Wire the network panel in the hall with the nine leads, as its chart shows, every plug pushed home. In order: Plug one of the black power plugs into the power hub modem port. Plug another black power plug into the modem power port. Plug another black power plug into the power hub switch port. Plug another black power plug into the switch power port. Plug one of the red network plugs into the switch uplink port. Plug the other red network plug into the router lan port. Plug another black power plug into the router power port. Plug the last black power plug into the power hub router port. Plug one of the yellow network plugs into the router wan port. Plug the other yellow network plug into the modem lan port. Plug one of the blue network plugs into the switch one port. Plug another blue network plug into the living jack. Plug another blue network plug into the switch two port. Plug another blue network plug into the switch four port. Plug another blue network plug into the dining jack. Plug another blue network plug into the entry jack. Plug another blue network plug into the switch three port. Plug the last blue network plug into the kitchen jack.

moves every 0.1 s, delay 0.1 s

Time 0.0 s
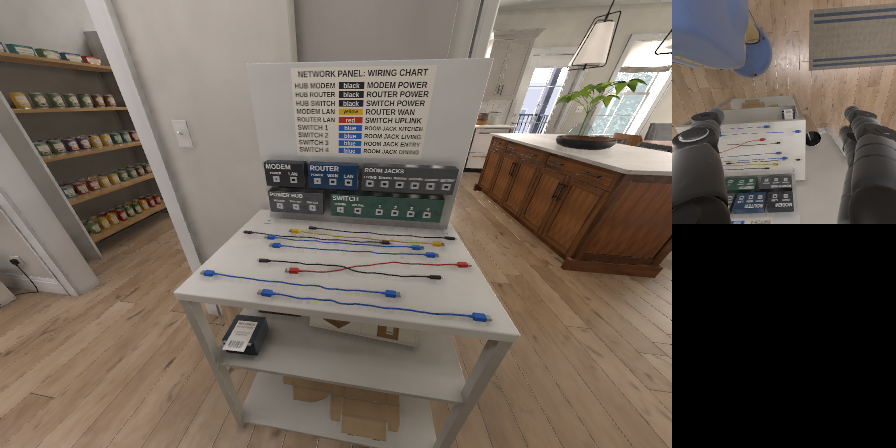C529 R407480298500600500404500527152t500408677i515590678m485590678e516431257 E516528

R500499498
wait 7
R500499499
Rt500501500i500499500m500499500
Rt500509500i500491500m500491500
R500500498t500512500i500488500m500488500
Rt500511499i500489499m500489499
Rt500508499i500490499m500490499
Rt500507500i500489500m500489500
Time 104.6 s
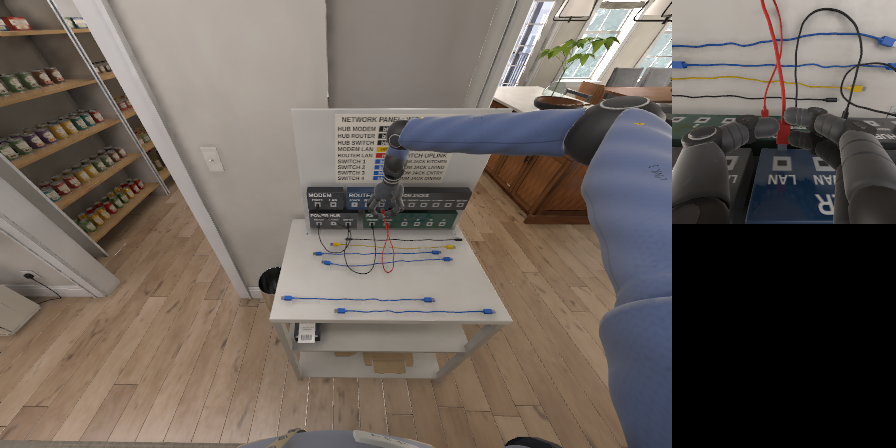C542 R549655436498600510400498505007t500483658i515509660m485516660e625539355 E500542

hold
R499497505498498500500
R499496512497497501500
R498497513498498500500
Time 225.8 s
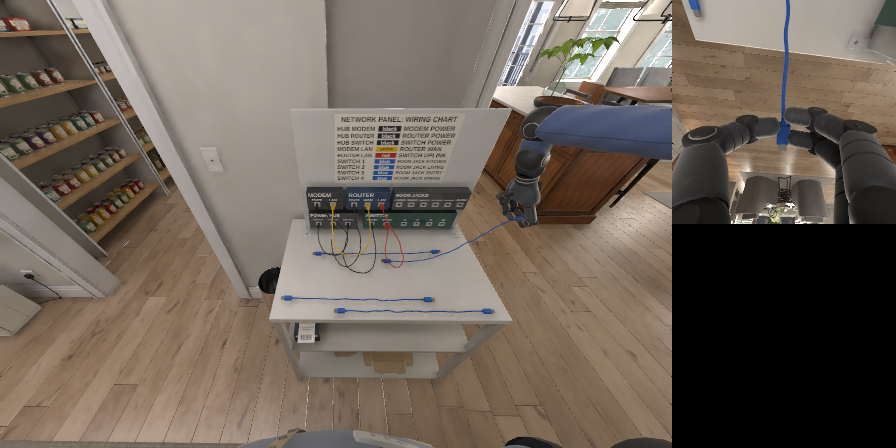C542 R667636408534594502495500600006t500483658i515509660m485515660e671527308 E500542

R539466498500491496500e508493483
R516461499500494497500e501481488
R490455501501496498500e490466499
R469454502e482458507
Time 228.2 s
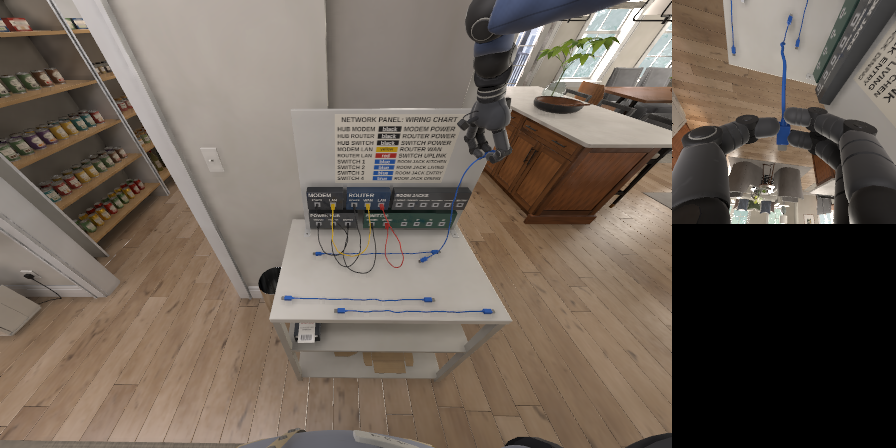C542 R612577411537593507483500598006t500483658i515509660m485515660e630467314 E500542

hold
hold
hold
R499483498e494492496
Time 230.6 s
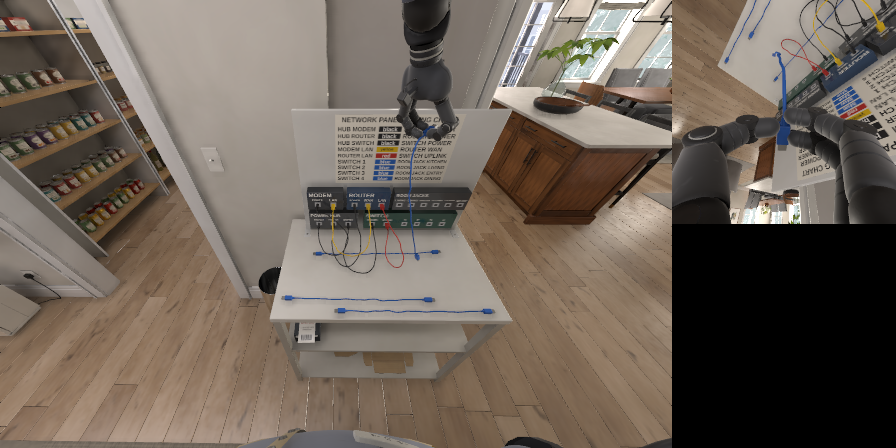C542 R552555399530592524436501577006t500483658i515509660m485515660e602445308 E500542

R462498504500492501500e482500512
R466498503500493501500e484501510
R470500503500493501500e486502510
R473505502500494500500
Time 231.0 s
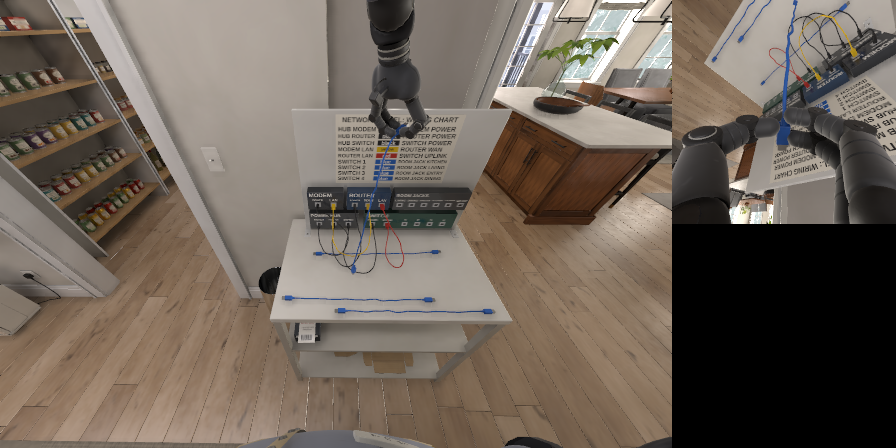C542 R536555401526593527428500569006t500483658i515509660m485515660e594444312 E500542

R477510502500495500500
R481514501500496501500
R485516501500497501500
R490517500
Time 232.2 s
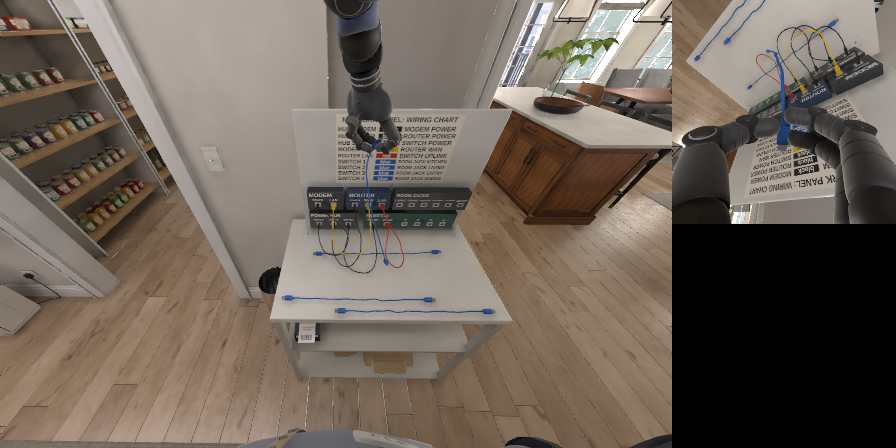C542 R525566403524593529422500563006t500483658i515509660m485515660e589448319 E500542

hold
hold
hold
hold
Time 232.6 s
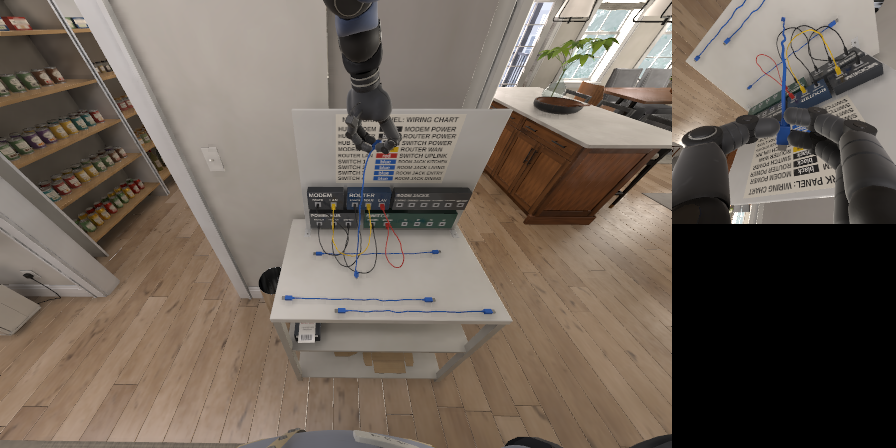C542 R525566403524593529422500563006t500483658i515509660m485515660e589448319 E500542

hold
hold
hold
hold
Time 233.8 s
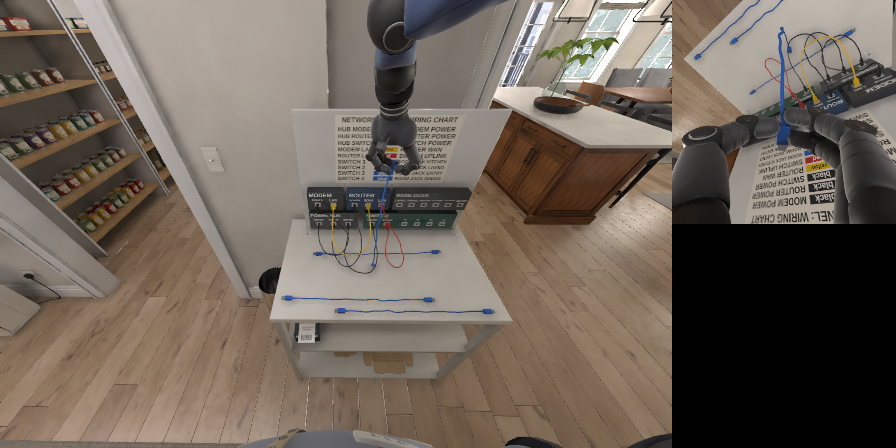C542 R543584397518595527417500555006t500483658i515509660m485515660e615461321 E500542

R534536489497495501500
R533536489497494501500e551544502
R533536490498494501500e551547501
R535538491497494501500e544540496
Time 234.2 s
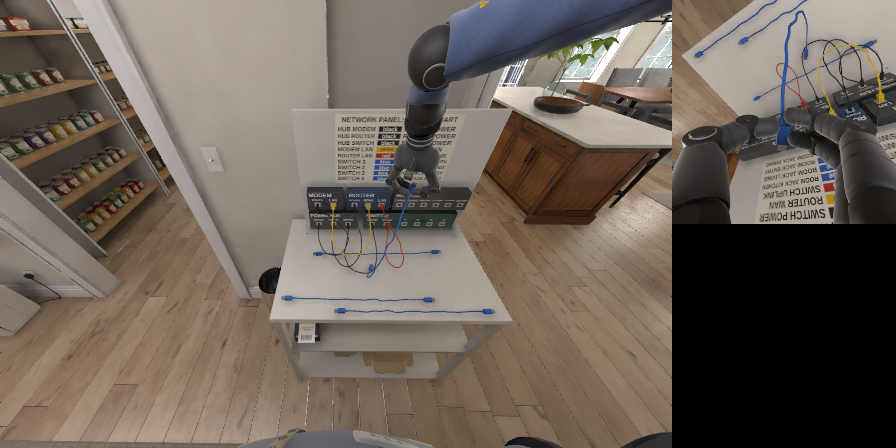C542 R558600393514596524412500548006t500483658i515509660m485515660e635477321 E500542

R532538493497493501500e542542496
R530539495497493501500e544550496
R529541498497493501500e538546495
R526543502498492501500e526536496
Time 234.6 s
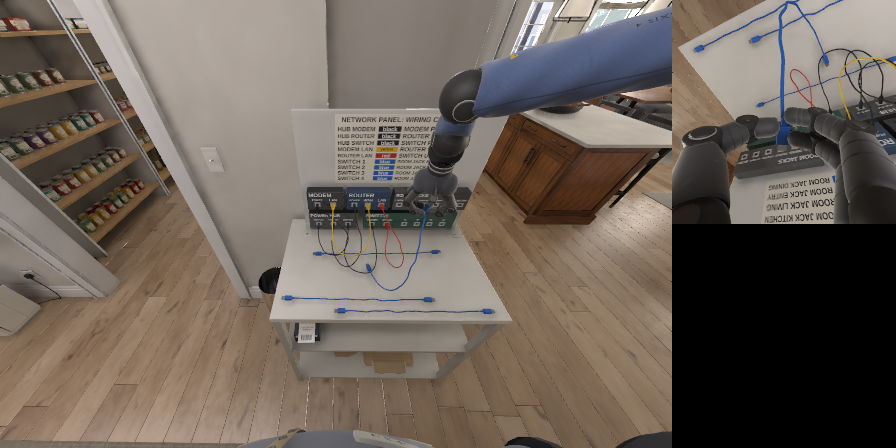C542 R572618391509597521408500539006t500483658i515509660m485515660e650496319 E500542

R522544505498491501500e519532499
R516544508497491501500e513530504
R513546513497492501500e506530510
R508546518497492501500e501530515
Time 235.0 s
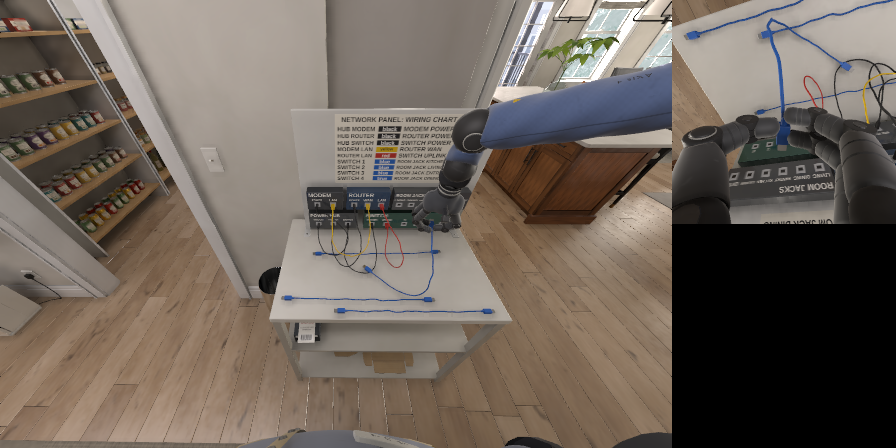C542 R581638394505598517404500526006t500483658i515509660m485515660e654508322 E500542

R503545521498491501500e493526520
R499543525498491501500
R497541527498492501500
R496539530499493501500
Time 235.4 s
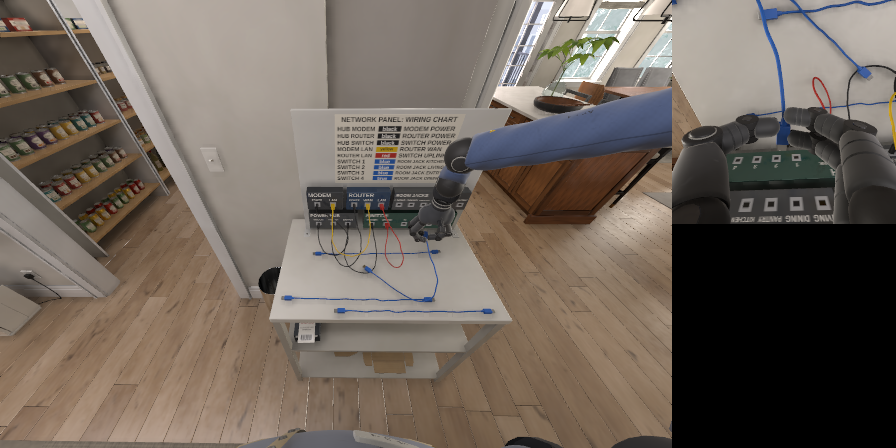C542 R583656403502599513401500515006t500483658i515509660m485515660e651516329 E500542

R495536533499494501500
R493532537499495501500e485538524
R491527540500496501500e490549520
R492522539500498501500e492552516
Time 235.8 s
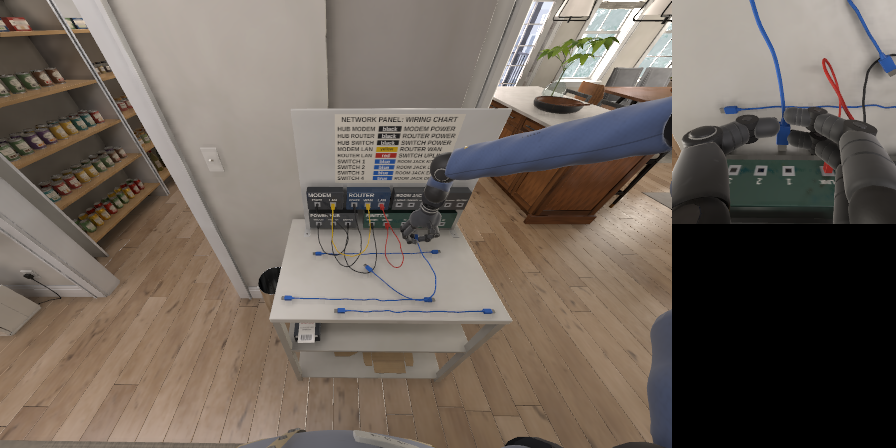C542 R582673417500600510400499506006t500483658i515509660m485515660e644529340 E500542

R493519537501499501500e487541516
R495513530501499501500e485523514
R496507522e485511512
R497501512
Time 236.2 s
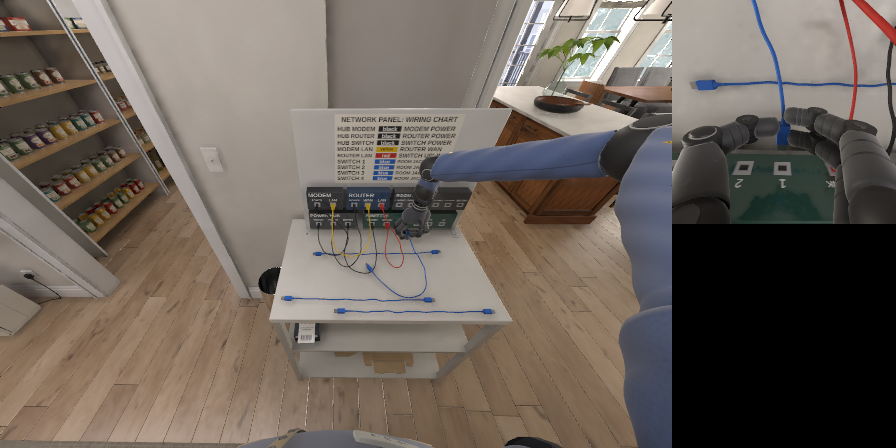C542 R580683433498600509400497503006t500483658i515509660m485515660e636545348 E500542

R498499503
hold
hold
hold
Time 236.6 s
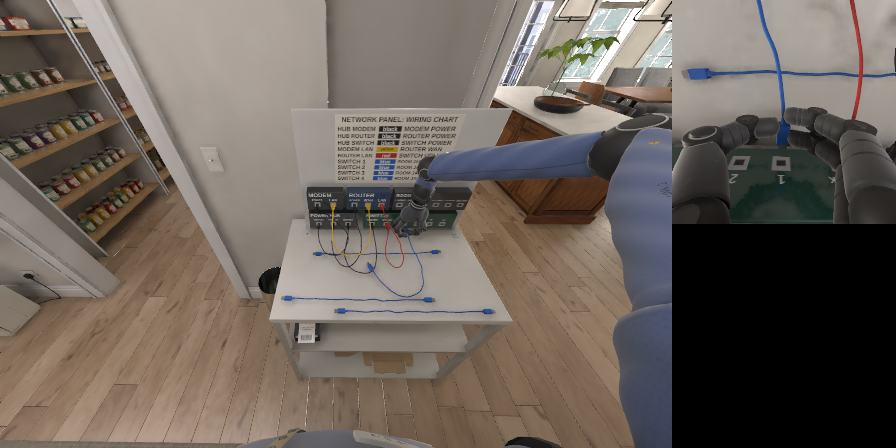C542 R580683436498600509400497503006t500483658i515509660m485515660e636545348 E500542

hold
hold
hold
hold
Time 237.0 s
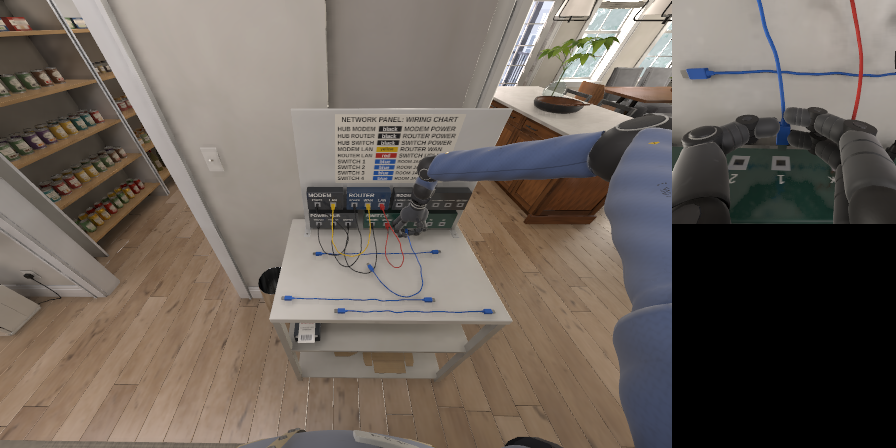C542 R579683436498600510400497503006t500483658i515509660m485515660e636545348 E500542

R500497506499498500500
R501497512498496500500t500516491i500487493m500486493
R499497513t500515491m500487493
R499498510t500515492m500487494
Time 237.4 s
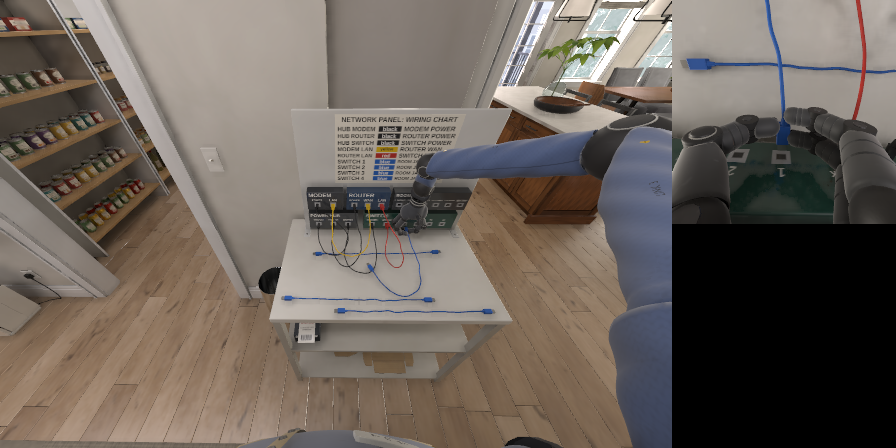C542 R580683440497600507400497499006t500483658i515509660m485515660e633546351 E500542

R500498508t500514492i500488493
R499498507m500488494
Ri500488494
R499498502
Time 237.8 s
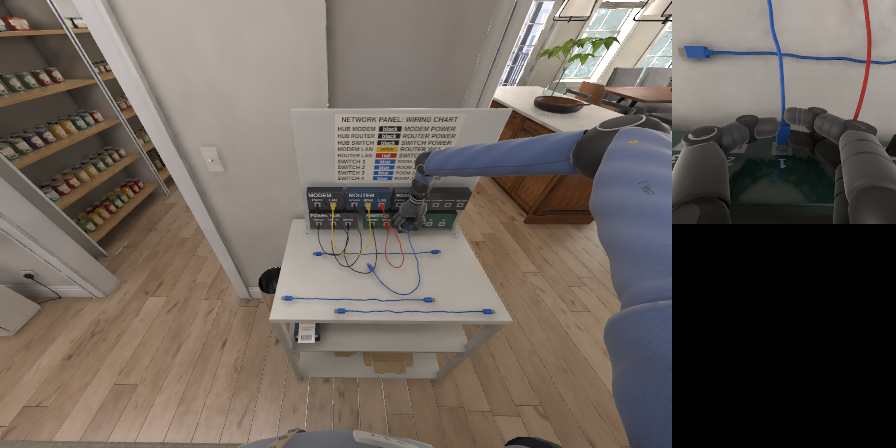C542 R580683443497600508400497500006t500483658i515509660m485515660e631546352 E500542

hold
hold
hold
R499498502
R499498504
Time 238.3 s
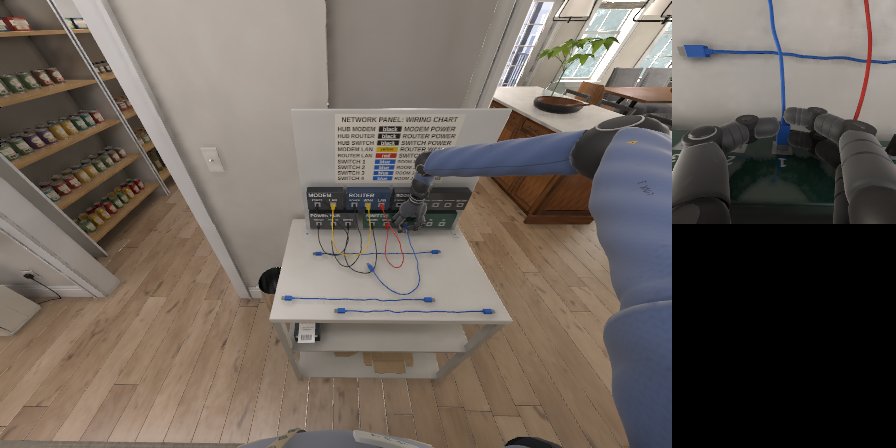C542 R580683443497600508400497499006t500483658i515509660m485516660e631546352 E500542

R498498506
R498499506501500500500
R499498508
R499498509
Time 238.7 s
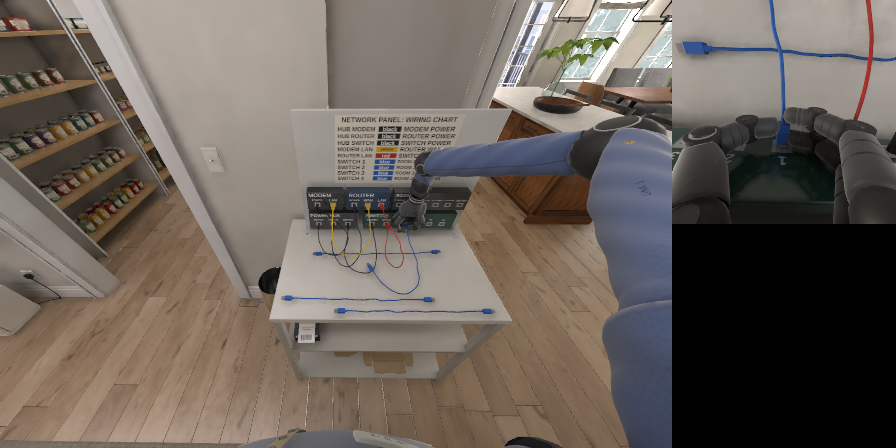C542 R580683445497600509400497499006t500483658i515509660m485515660e631547353 E500542

R499498510
R499498511501500500500
R499499508
hold
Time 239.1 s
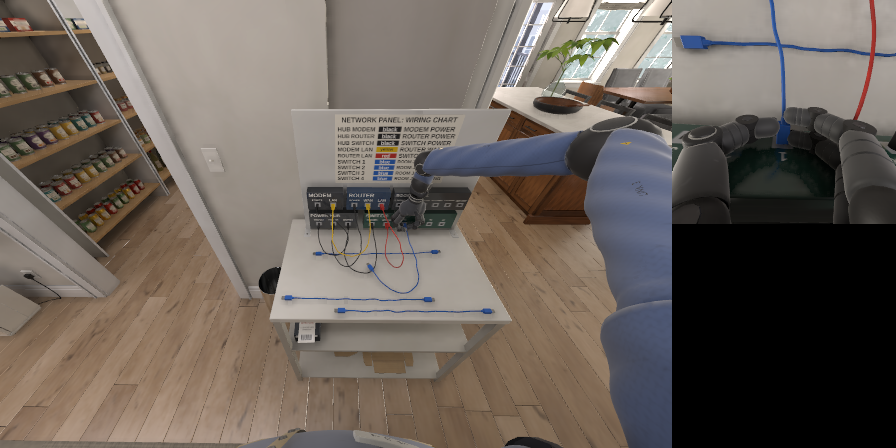C542 R580683446497600509400497499006t500483658i515509660m485515660e630547354 E500542

hold
R499499503
R499498498t500513493i500489494m500489495
R500499497t500510495i500494496m500492496e498498501
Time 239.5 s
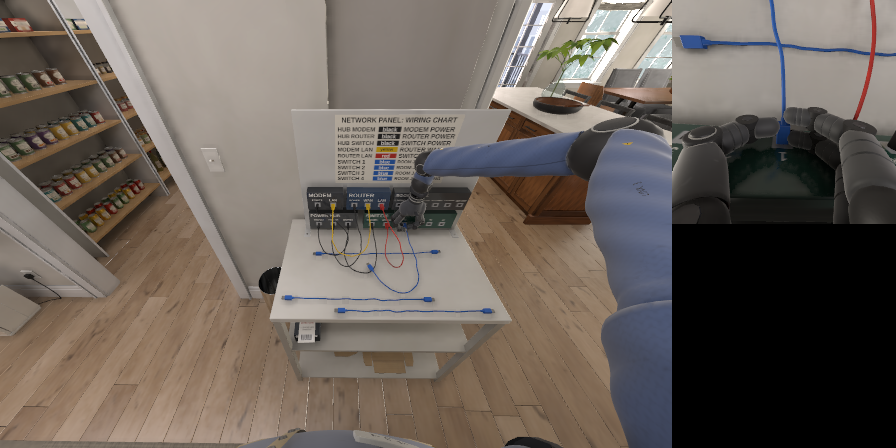C542 R580683446497599510400497499006t500483658i515509660m485515660e630547354 E500542

Rt500502498i500503499m500499499e498499501
Rt500497500i500509500m500503500
R499498499t500496500i500510500m500504500
Rt500496501i500509501
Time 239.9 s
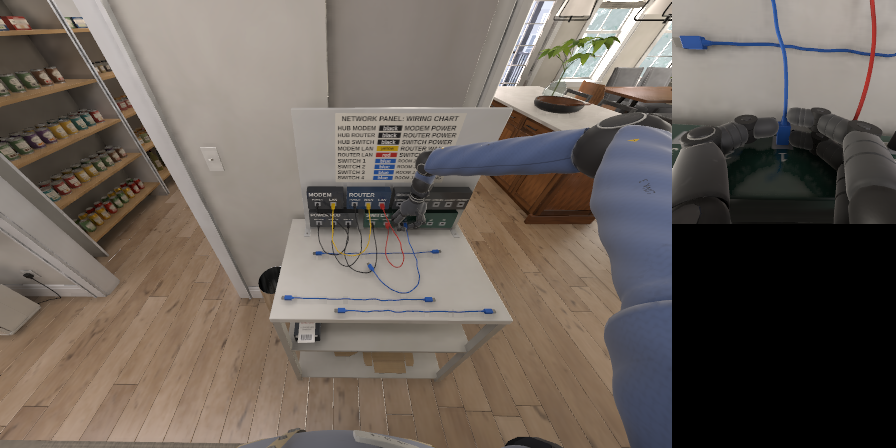C542 R580682445497599510400497499014t500481658i515516660m485518660e631545352 E500542

Ri500504500
Rt500499500i500501500
R499497497t500501500i500499500
R499492495t500501500
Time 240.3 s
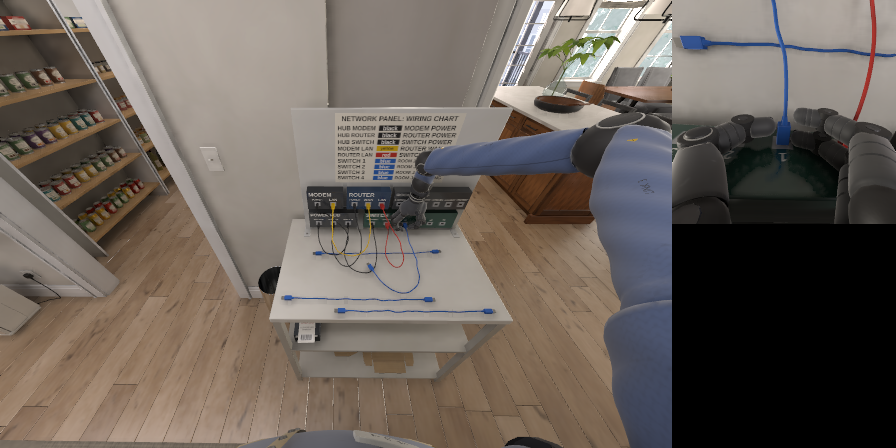C542 R580682445497600509400497499019t500478659i515520660m485520660e631545352 E500542

R499487491t500498500i500502500m500502500
R499485483500503499500
R500487476500506499500
R501491474500511500500
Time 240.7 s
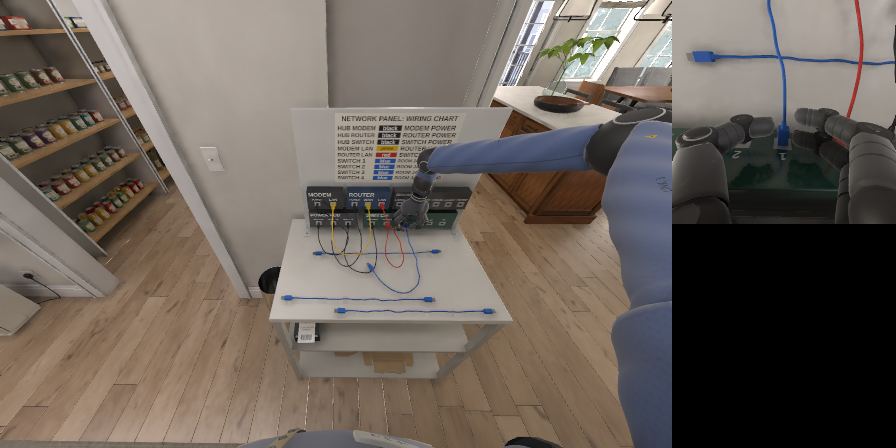C542 R580678440498600510400498502022t500477659i515521660m485521660e634543350 E500542

R502495475500516500500
R502498477499518500500e510502493
R503499477499519500500
R506500479500519499500
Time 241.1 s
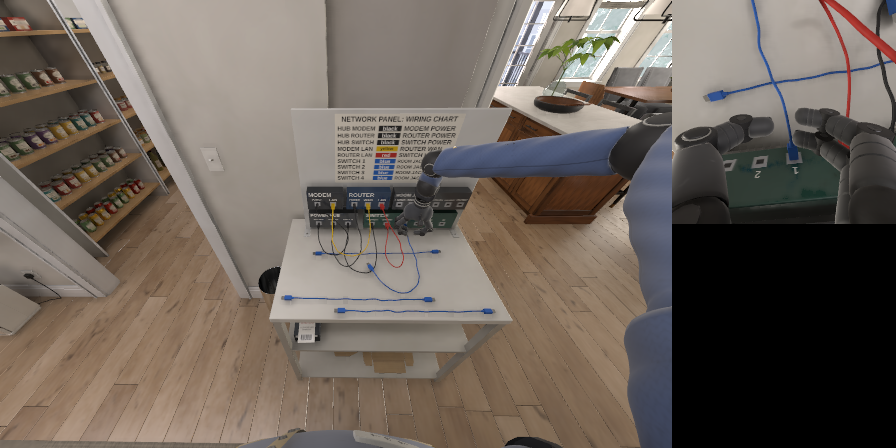C542 R582677428501600510404498529023t500477659i515522660m485522660e642543344 E500542

R508501480499519499500
R513501484499518500500
R517502490500518500500
R520502495500519500500e506505495
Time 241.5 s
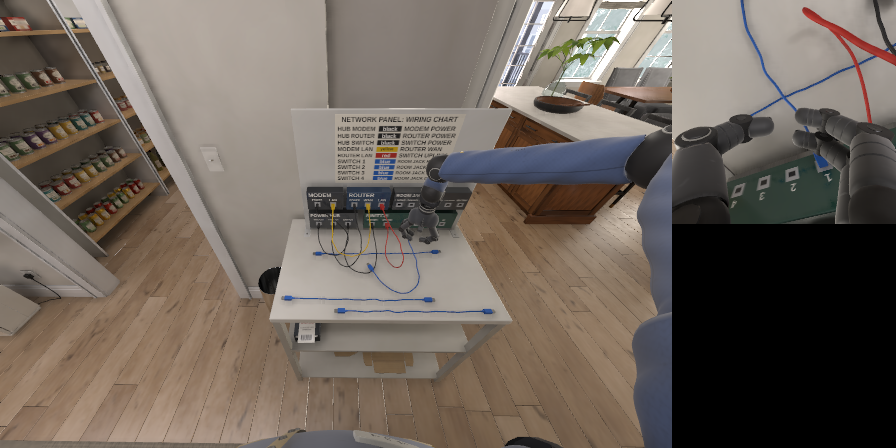C542 R588678422503600509416498555023t500477659i515522660m485522660e648545340 E500542

R521501499499519500500e504506497
R520500503499518500500e503507498
R520501505500519499500
R520502504500519499500
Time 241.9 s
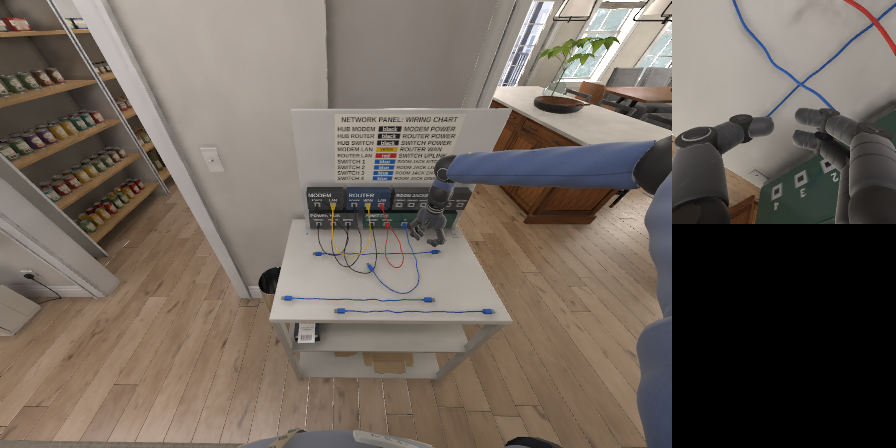C542 R597679423506600507435499576023t500477659i515522660m485522660e650547338 E500542

R521501504500519499500
R521501504500518500500
R521501503500519500500
R521501501500519500500e501507499
